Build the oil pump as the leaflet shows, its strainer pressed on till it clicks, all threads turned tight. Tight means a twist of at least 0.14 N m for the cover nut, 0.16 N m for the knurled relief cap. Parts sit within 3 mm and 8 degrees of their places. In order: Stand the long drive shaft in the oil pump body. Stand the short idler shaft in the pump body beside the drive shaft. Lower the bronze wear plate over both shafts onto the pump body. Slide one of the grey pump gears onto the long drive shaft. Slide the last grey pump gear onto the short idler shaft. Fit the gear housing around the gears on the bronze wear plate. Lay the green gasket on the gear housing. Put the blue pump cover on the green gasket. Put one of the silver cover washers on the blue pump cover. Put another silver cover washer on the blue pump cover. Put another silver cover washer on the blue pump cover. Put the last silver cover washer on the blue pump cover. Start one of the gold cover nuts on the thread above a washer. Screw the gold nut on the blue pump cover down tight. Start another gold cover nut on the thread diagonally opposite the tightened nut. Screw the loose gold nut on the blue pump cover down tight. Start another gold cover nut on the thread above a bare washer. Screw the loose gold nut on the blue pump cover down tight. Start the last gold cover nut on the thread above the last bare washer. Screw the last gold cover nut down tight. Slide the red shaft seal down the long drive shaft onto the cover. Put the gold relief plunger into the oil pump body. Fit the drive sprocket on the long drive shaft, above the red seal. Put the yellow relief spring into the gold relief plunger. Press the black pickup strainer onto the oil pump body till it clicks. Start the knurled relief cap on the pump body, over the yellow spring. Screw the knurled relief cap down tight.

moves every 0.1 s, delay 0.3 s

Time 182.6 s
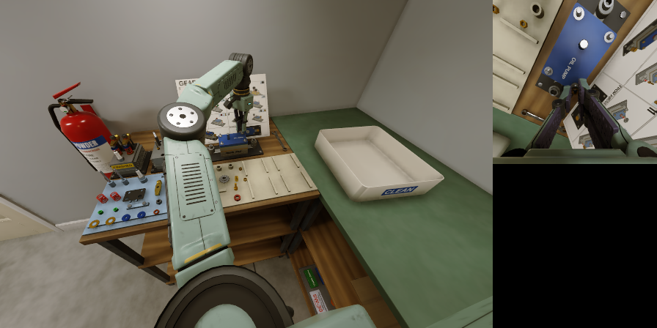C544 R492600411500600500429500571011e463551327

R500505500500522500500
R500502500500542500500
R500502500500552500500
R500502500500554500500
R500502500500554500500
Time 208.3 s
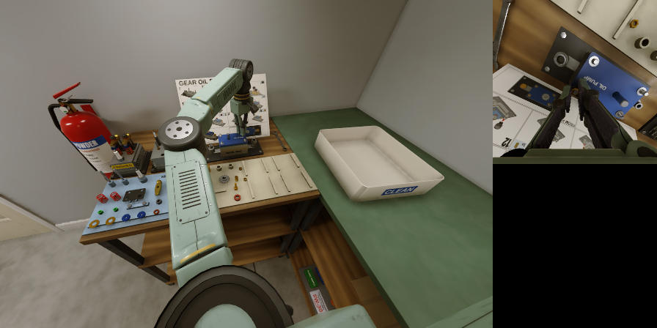C544 R493604412500600500427500432011e461560329

R499499500
R499492500
R500484496500501500500
R502480481500507500500
R502481464500512500500
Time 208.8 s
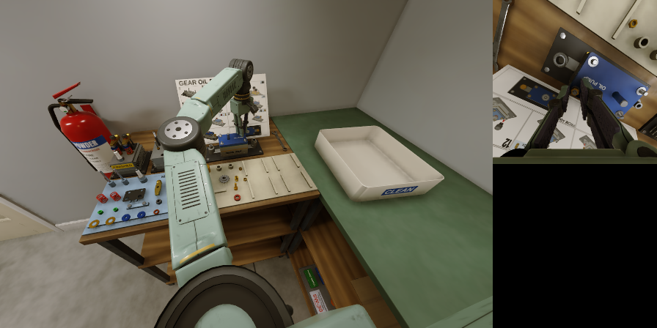C544 R492604412500600500426500432019e460560329

R502488453500516500500
R503497448499518500500
R504505445499519500500
R503509445499519500500e465500474
R503513446499519499500e469496473
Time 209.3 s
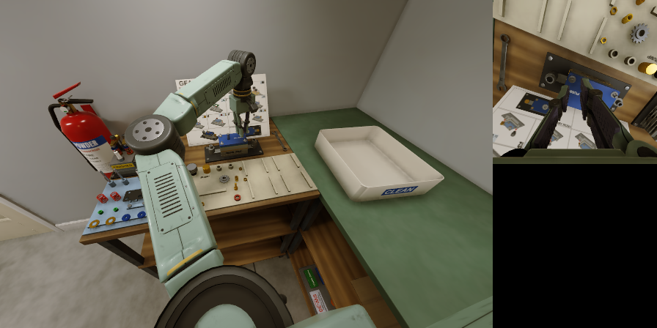C544 R493596399500600501417500444019e449555322

R504517447498519499500e472500474
R503522451498517500500
R503525457499515500500
R502523473499510499500
R501519486499505499500
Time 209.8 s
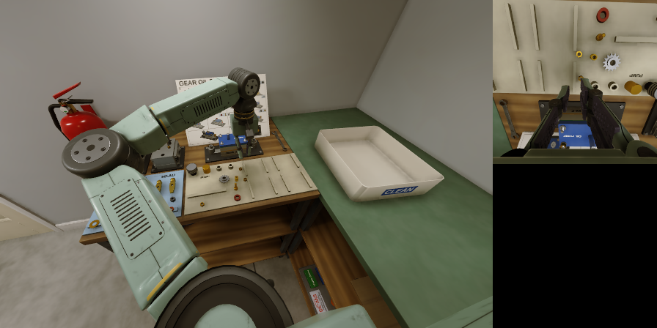C544 R495602367500600501402500480019e431555308

R500512496
R500505499
hold
hold
hold
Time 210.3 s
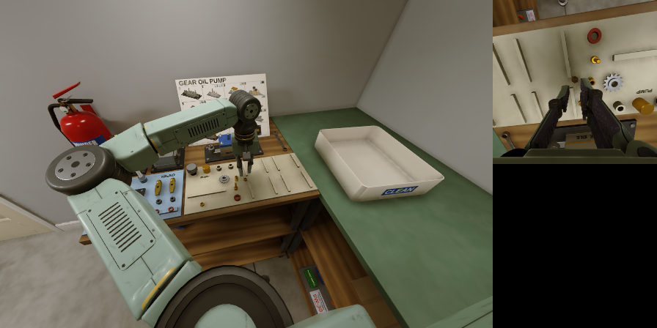C544 R496611357500600501400500492019e424560302

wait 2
R500504500500502500500
R501509500500504500500
R501512500
R500513500
R500514500
R500514500
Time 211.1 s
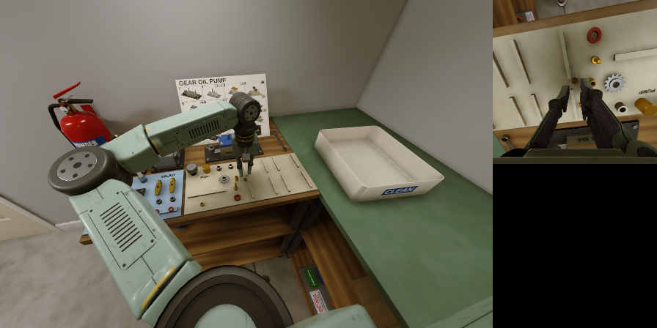C544 R496613357500600500400500494019e424561303

R500511499
R500507500
R500503500
R500501500
hold
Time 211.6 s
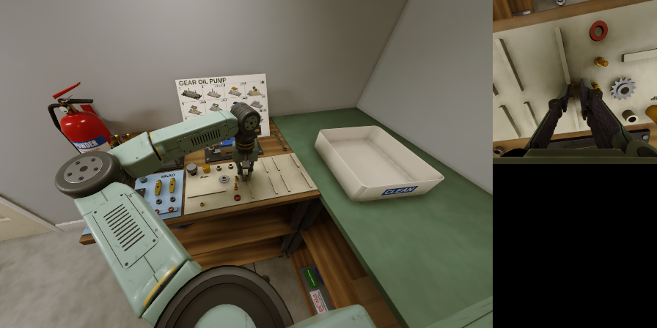C544 R496620357500600500400500495019e423565303

hold
R500500500500500500488
hold
hold
hold
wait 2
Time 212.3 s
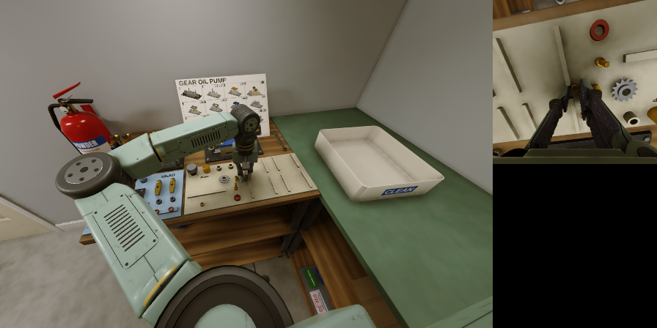C544 R496621357500600500400500495018e423565303

hold
hold
hold
hold
hold
